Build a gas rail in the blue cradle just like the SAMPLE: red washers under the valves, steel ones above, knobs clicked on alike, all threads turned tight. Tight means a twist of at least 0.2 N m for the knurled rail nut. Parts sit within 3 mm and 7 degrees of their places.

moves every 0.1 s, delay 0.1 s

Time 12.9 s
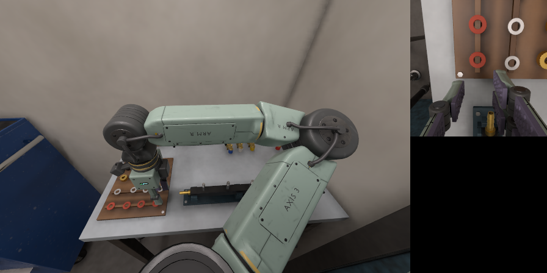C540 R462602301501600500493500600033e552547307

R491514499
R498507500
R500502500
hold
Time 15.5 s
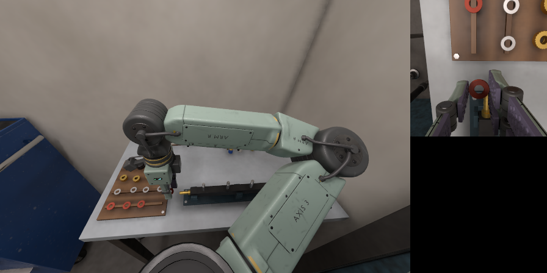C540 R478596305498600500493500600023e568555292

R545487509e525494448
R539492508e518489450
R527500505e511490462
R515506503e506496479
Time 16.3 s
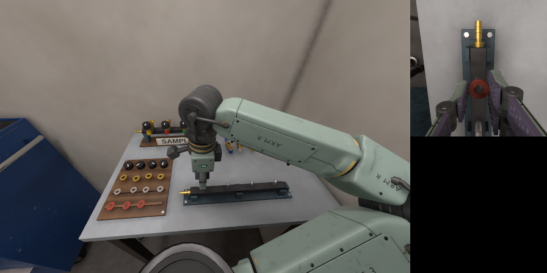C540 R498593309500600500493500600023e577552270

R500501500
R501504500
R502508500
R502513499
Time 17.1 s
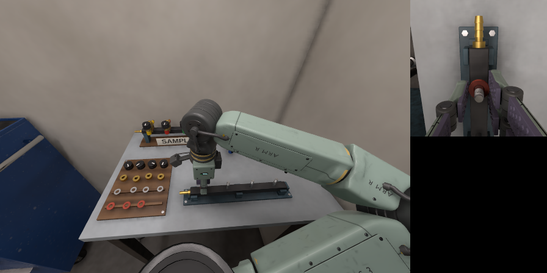C540 R499603309500600500493500600023e579557269

hold
hold
hold
R500500500500499500509
hold
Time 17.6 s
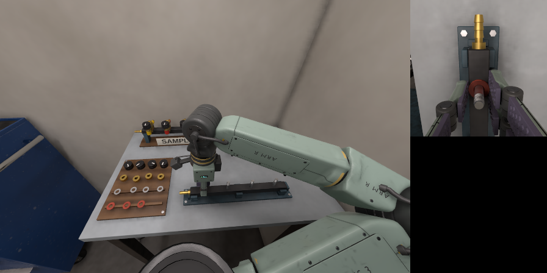C540 R499604309500600500493500600023e579558269

R500500500500500500500
hold
hold
hold
R500495500
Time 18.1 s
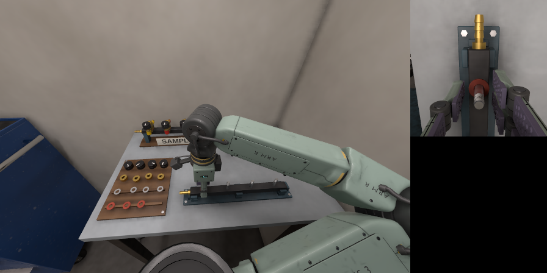C540 R499604309500600500493500600032e579558269

R500487500
R498479500
R494474499
R484478497
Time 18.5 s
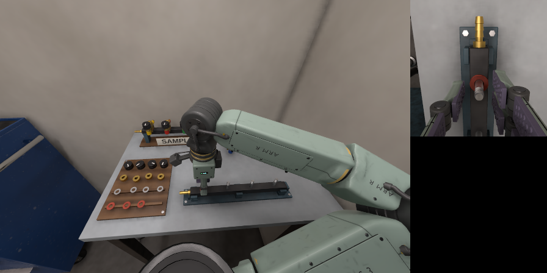C540 R498597309500600500493500600032e578554270

R472488496
R461500494e479473526
R455507493e475481538
R453510492e471494550
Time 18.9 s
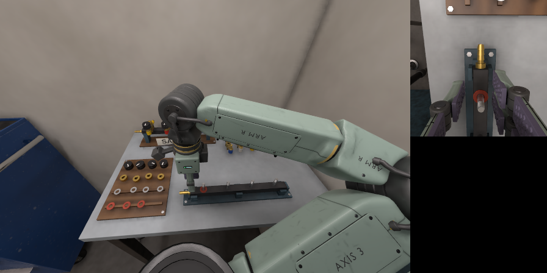C540 R485593307500600500493500600032e569544282

R452512492e466503556
R451512492e460507558
R452512492e456508553
R454512492e453511548
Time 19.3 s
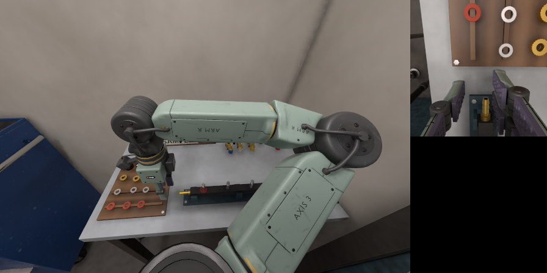C540 R465598303501600500493500600032e552546306

R457512493e456506538
R469513495e467500522
R483514497e482500511
R493512499
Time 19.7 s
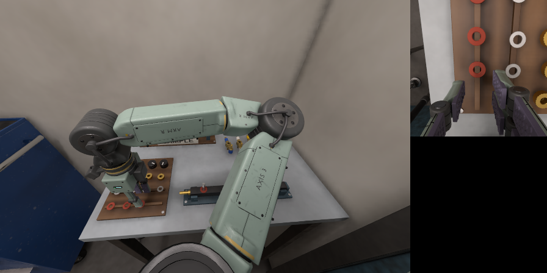C540 R449604301501600500493500600032e537546318

R498506500
hold
hold
R501506500
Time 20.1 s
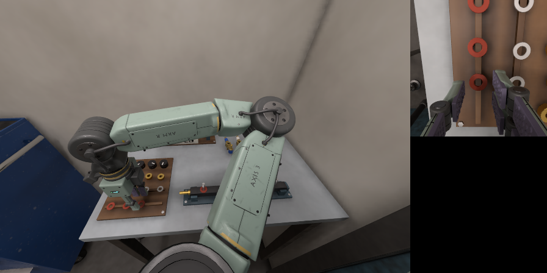C540 R448606300500600500493500600032e536547318

R501512500
R501513500
R500511500
R500507499
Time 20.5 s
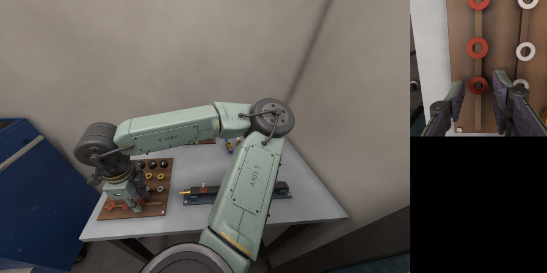C540 R448610300500600500493500600032e537549319

hold
hold
R500499500500500500489
hold
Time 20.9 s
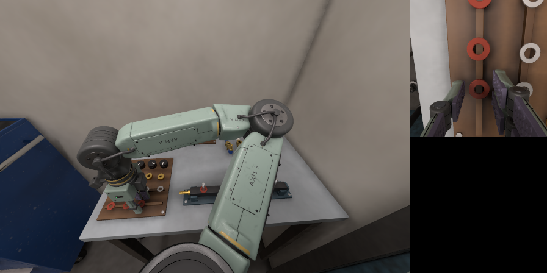C540 R448612300500600500493500600032e537549319

R500500501
hold
hold
hold
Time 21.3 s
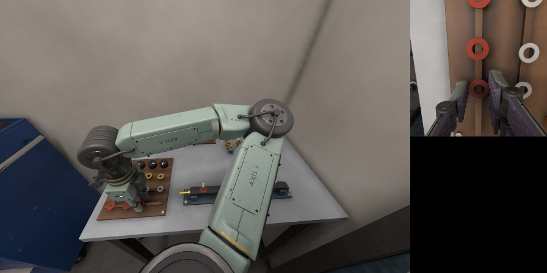C540 R448612300500600500493500600022e537549319

R501491500
R503482500
R513478502
R526479504
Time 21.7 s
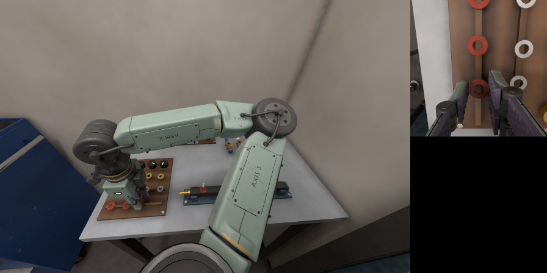C540 R450605301500600500493500600022e540548317

R538482505
R545485506
R548486507
R549486507e542511459
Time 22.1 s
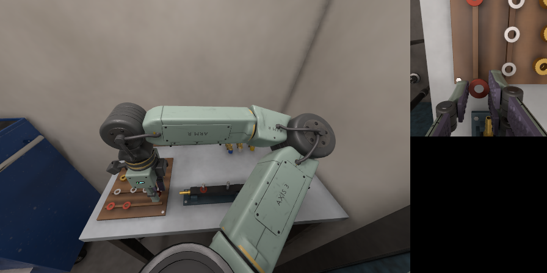C540 R468598303499600500493500600022e558554304

R549487507e540502450
R549489507e535496444
R549491507e530496441
R551492507e525492435
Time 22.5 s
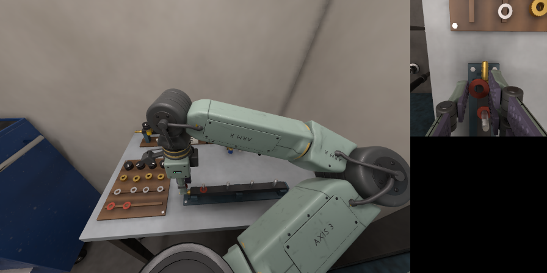C540 R489593306499600500493500600022e574555281

R551495507e519493437
R549497507e513495443
R546499507e508497451
R540500506e503495459
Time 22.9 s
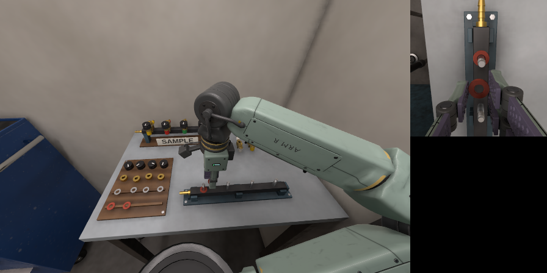C540 R510592309499600500493500600022e580553256

R527504504e501497474
R515507502
R506506501
hold
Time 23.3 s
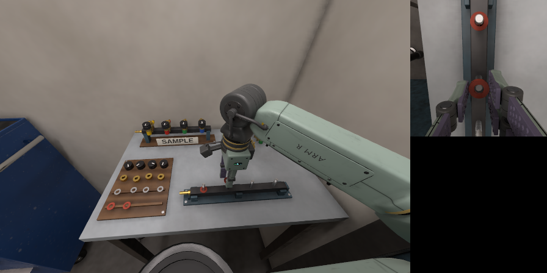C540 R519594310499600500493500600022e581554248

hold
hold
R501504500
R502509500
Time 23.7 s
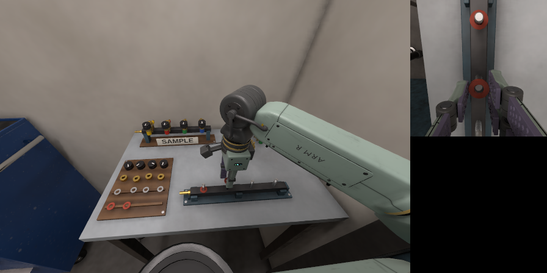C540 R519594310500600500493500600022e581554249

R502514500
R500517500
R500518500
R500517500
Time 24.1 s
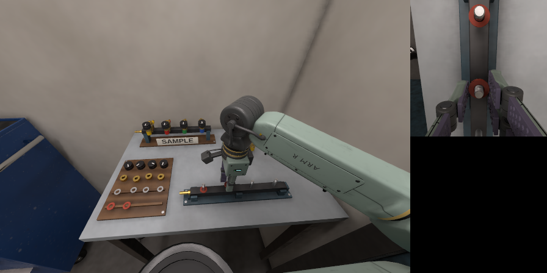C540 R519600310500600500493500600022e582557248

R500510500
R500503500
R500500500
hold
R500500500500500500509
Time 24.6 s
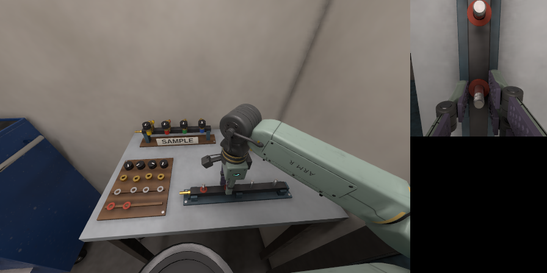C540 R519604310500600500493500600022e583559248

hold
hold
hold
R500498500
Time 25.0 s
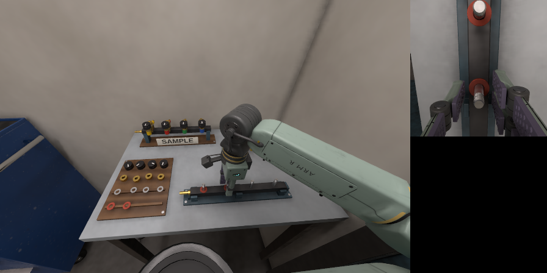C540 R519604310500600500493500600032e583559248

R500490500
R498480500
R492474499
R483474498
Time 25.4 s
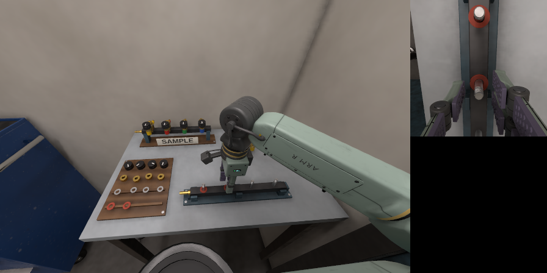C540 R518596310500600500493500600032e582555249

R468484496e490475518
R454494494e486471527
R448500493e485480541
R448501493e484490551
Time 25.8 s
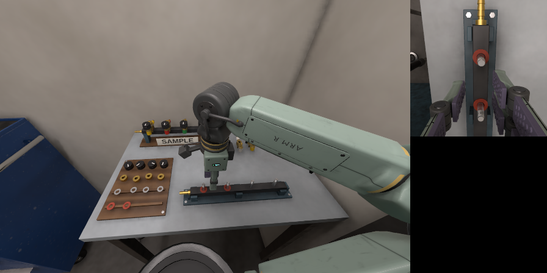C540 R500592308501600500493500600032e576544261

R452502494e483498554
R457504494e481498549
R454507494e475502556
R450510494e466506563
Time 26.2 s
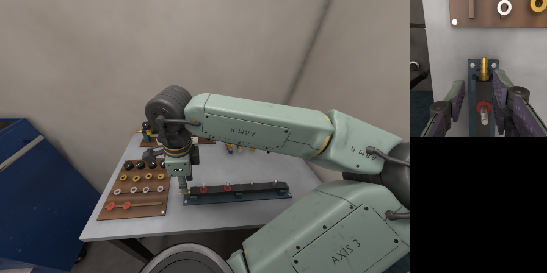C540 R480594305500600500493500600032e567543285

R447511493e458507564
R446511493e450511563
R445511493e445508556
R444512493e440506548
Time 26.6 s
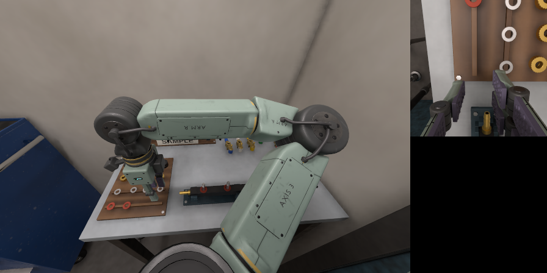C540 R457598302501600500493500600032e546546311

R448511493500500500500e442505538
R454511494e448503528
R469513497e466510520
R484515498e481518515
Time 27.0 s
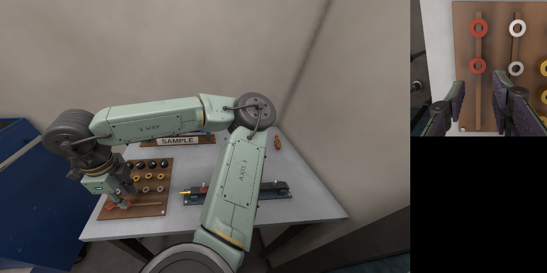C540 R439602300501600500493501600032e527547322

R494511500e493517509
hold
hold
hold
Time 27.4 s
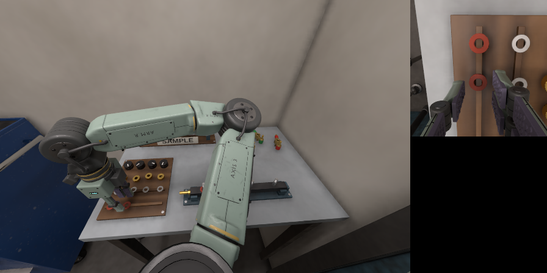C540 R436606299501600500493500600032e522552327

R501506500501500501500
R501512500
R501513499
R500511500
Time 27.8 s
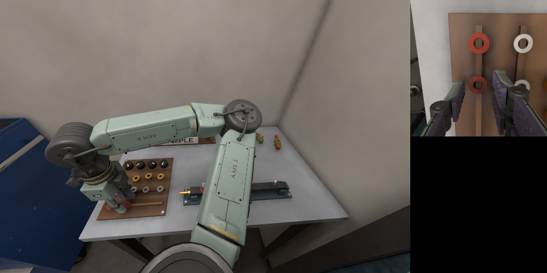C540 R437610299500600501493499600032e523553327

R500506500
hold
hold
R500500500500500500489
hold
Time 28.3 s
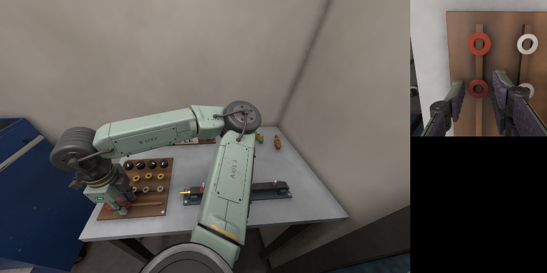C540 R437611299500600501493499600032e523554327

hold
hold
hold
hold
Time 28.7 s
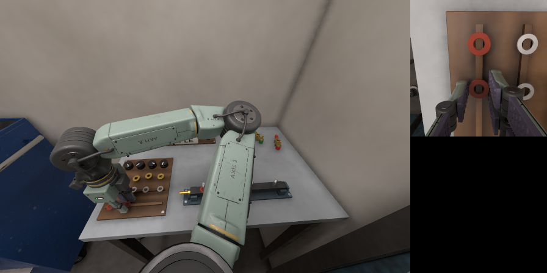C540 R437611299500600501493499600023e523554327

R501491500
R504482500
R514478502
R527480504
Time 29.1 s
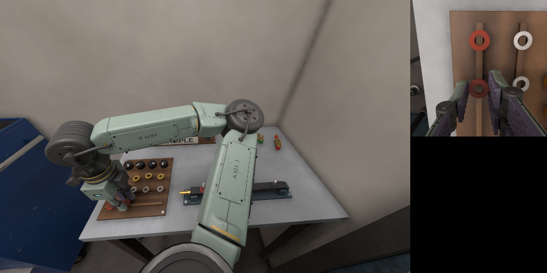C540 R439605300500600501493499600023e526552325

R539484505
R547487506
R549489506
R551489506e554504462
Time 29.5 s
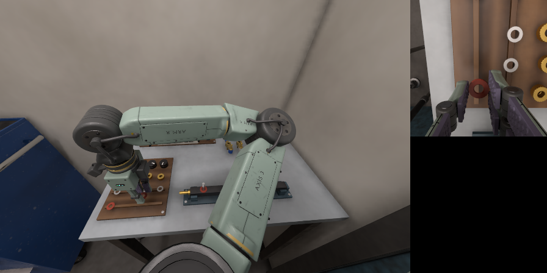C540 R455599302499600501493499600023e540554319

R552489506e554495451
R551489506e550493445
R548490506e543495444
R547490506e536495443
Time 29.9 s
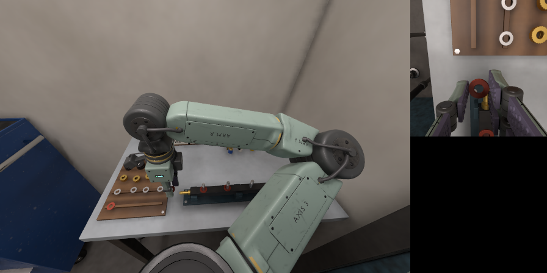C540 R480594305499600501493499600023e567555293

R542492505e527496449
R540495505e522497451
R542498505e518494445
R547499506e516496441
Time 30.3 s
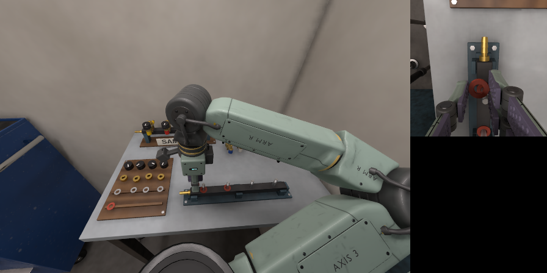C540 R498592307499600500493499600023e578554270

R551499506e511497441
R552499507e507497444
R552499507e502496450
R552499507e498493455
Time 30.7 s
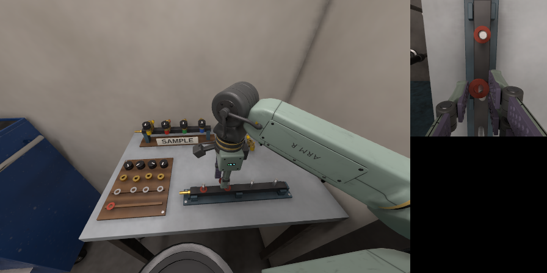C540 R517591309499600500493500600023e581553252

R548499506e499498465
R540500505e500504479
R528504504e500503486
R516508503e502508495
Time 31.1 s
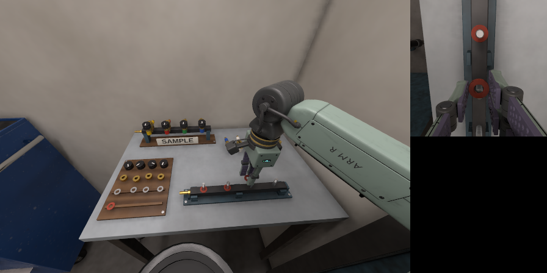C540 R537592311499600500493500600023e581554235

R506506502e503509501
Re502505502
hold
hold
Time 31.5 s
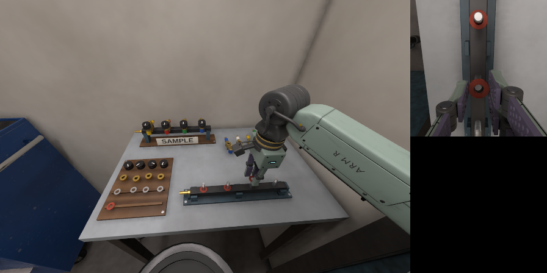C540 R539593312500600500493500600023e581556236

R501505500
R502509499
R501514499
R500517500
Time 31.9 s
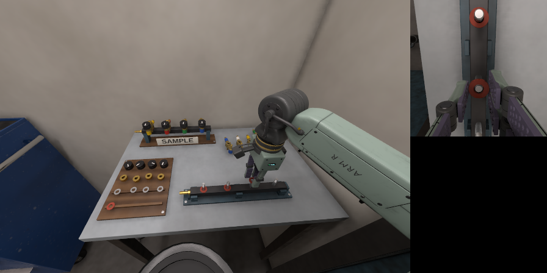C540 R539597312500600500493500600023e582558235

R500518500e505518501
R500517500
R500510500
hold
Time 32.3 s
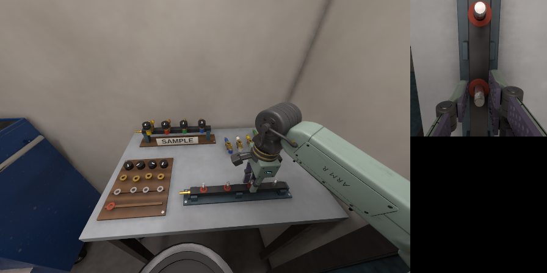C540 R539604312500600500493500600023e583563236

hold
hold
R500500500500500500509
hold
hold
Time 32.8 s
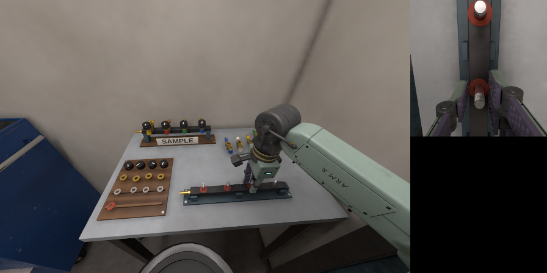C540 R539604312500600500493500600026e583564235

hold
R500495500
R500486500e497488499
R497478500e495479499
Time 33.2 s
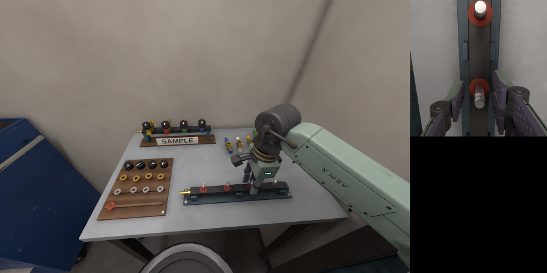C540 R539602312500600500493500600032e583561235

R491473499e493473500
R479478498e492472504
R464488496e493475510
R454496495e497486522
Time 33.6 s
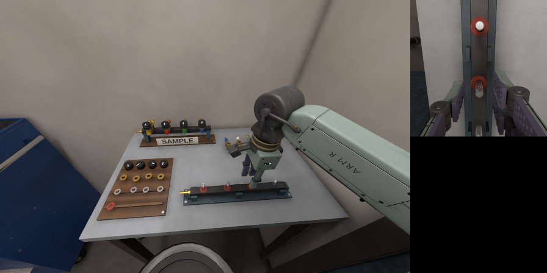C540 R533592311500600501493499600032e580550237

R450500494
R447501494e496489536
R446500494e496494545
R447500494e492495550
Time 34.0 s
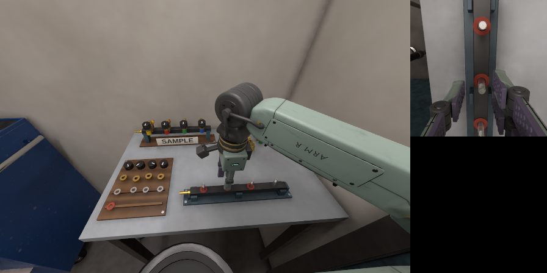C540 R511592309501600501493499600032e578545253

R446501494e488493554
R446502494e484500563
R446504494e478502566
R446506495e471501565
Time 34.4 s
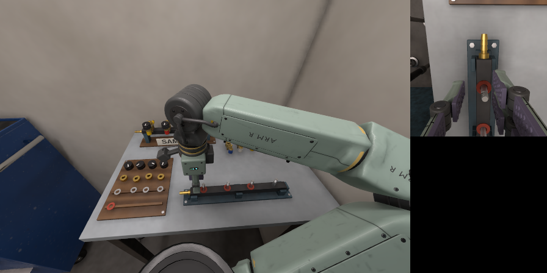C540 R488593306501600501493499600032e570543279

R448507495e465501562
R448508494e458508564
R448509495e453510560
R447509495e447509554
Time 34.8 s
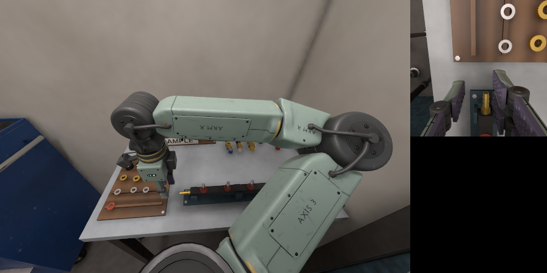C540 R465596303501600500493500600032e552545305

R447508494e445504544
R448509494500500501500e443507539
R448509495e443504531
R449509495e444508526
